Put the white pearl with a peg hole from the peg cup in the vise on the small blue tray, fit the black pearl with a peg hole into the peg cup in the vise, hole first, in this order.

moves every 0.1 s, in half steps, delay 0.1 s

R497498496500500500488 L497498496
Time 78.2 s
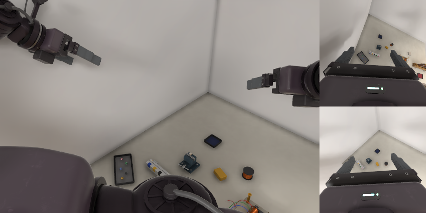C536 R565580375485559579599515508110e568563248 L450579405555568549580474445110e357520318

R494508501
R491526509500502498476
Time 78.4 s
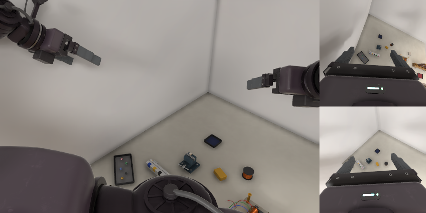C536 R564581375485559579599515508109e568564248 L450578405555568548580474445110e357520318

R486548518499504496500
R479570527499506496479
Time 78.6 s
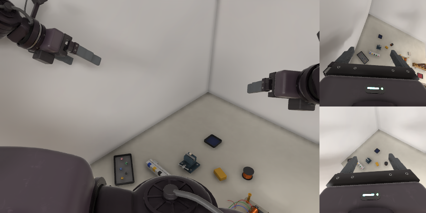C536 R564585377486559579599514507088e568564248 L450578405555568548580474445110e357520318

R476584533497508496500
R474592536497508494489
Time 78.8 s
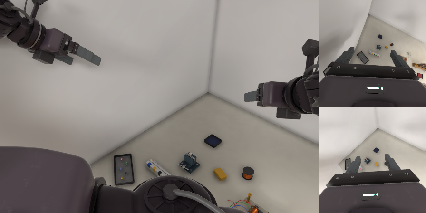C536 R561596381490560579599512503074e570564252 L450578405555568548580474445110e357520318

R473594536499508494500
R474594536499508494488e525508553
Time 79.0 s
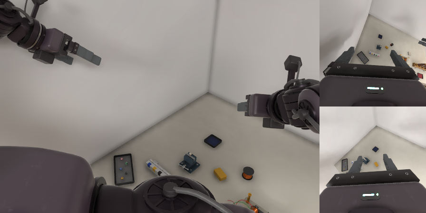C536 R559604385492561579599511501062e571563254 L450579405555568548580474445110e357520318

R474594536497508494500e527510565
R474596536497508496488e526512571
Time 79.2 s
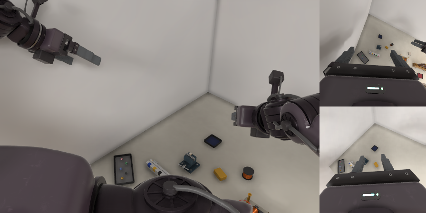C536 R556615389496562578600509498050e574564259 L450578405555568548580474445110e357520318

R474596536499508496500e523518580 L498498498
R475594538499510494488
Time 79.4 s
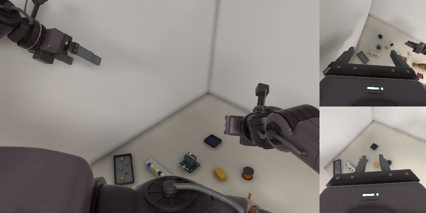C536 R553626393499563578600507495038e576565267 L450578405555568549580474445110e357520318

R475596538497510494500
R475596538499508494500
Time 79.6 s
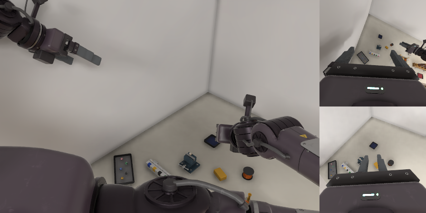C536 R551637398503563577600505492026e579567276 L450578405555568549580474445110e357520318

R476592535499508494500
R478586533499508494500
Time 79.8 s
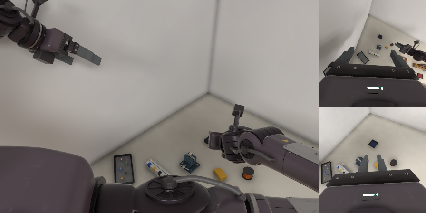C536 R548648402507564577599503489026e580571285 L450579405555568548580474445110e357520318

R479572527499506496500
R484552518499504496500
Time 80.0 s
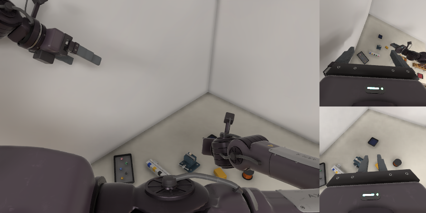C536 R546657406510564576599501486026e580575294 L450579405555568548580474445110e357520317

R491528509
hold
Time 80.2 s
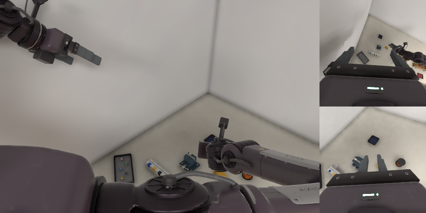C536 R545662408512564576599500485026e579579301 L450579405555568548580474445110e357520317

R498500498
hold
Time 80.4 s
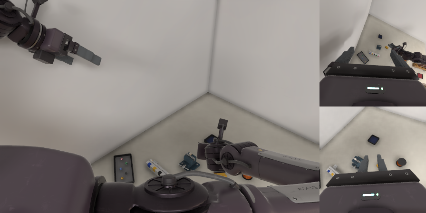C536 R545663408512564576599500485026e579580301 L450578405555568548580474445110e357520317

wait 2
R498496498
R496494497
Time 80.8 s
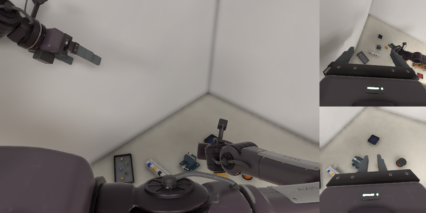C536 R545663408512564576599500485026e578580301 L450578405555568548580474445110e357520317

hold
hold
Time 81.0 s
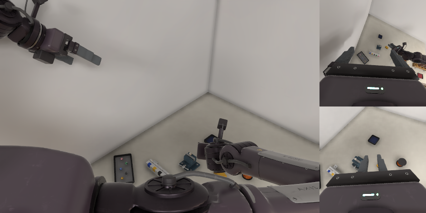C536 R544662408512564576599500485026e579580301 L450579405555568548580474445110e357520317

R498498498
R486504504
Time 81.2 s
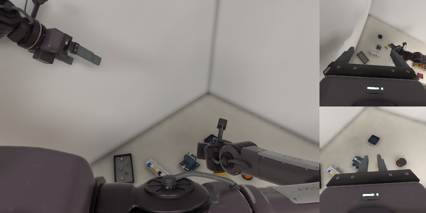C536 R544662408512564576599500485026e579580301 L450578405555568548580474445110e357520317

R473510508
R459516511
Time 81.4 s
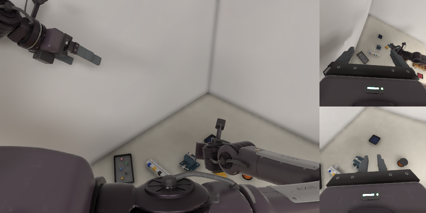C536 R542663409512564576599500485026e578580302 L450578405555568548580474445110e357520317

R448522515
R444522516e481526551
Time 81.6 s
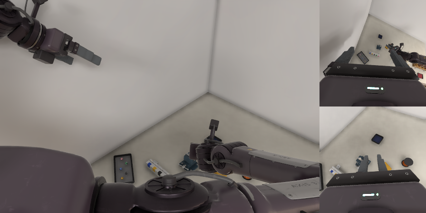C536 R537665411512564576599500485026e577582305 L450578405555568548580474445110e357520317

R446522515e480522549
R455516512500502500500
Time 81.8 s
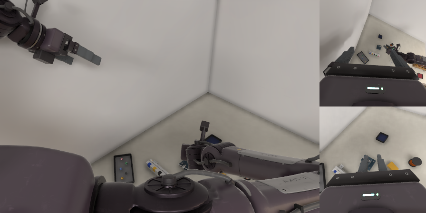C536 R531668413512564576599500485026e575585311 L450578405555568548580474445110e357520317

R465512507
R482506502
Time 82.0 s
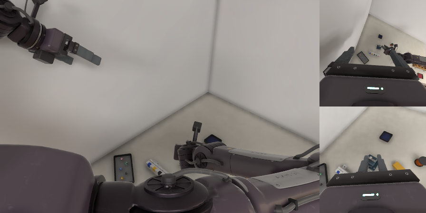C536 R527670414512564576599500484026e573588315 L450579405555568548580474445110e357519318

R494500499
hold
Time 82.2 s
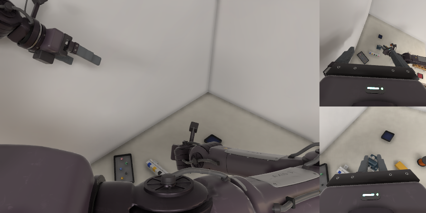C536 R526671415513564576599500484026e572589317 L450579405555568548580474445110e357519318

hold
R501508504500500500496
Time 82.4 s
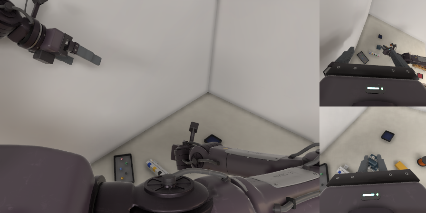C536 R525671415512564576599500484026e572589317 L450578405555568548580474445110e357519318

R502516512
R502520514
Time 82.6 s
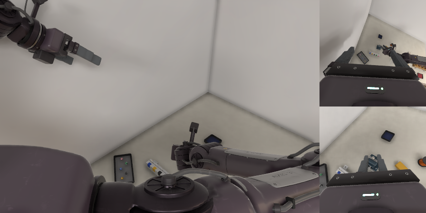C536 R526672416512564576599500484026e572589317 L450578405555568548580474445110e357519318

R500518514
R501516510
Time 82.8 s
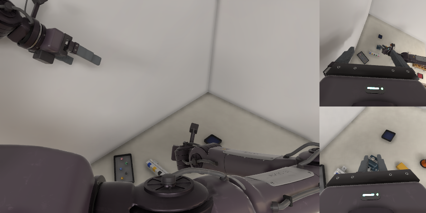C536 R526675418512564576599500484022e571591320 L450579405555568548580474445110e357519318

R501512508
hold
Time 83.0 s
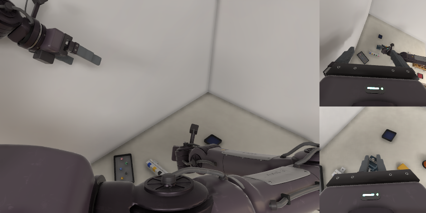C536 R526677419512564576599500484022e570592321 L450579405555568548580474445110e357519318

hold
R498498498500498500478
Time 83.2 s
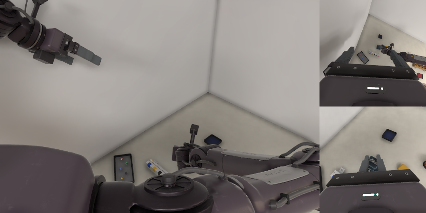C536 R526677419512564576599500484022e570592321 L450578405555568548580474445110e357519318

hold
hold
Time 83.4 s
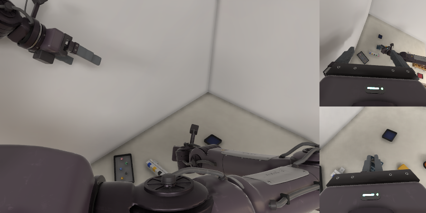C536 R526677419512564576599500485010e570592321 L450578405555568548580474445110e357519318

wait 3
R498496498
R500494498
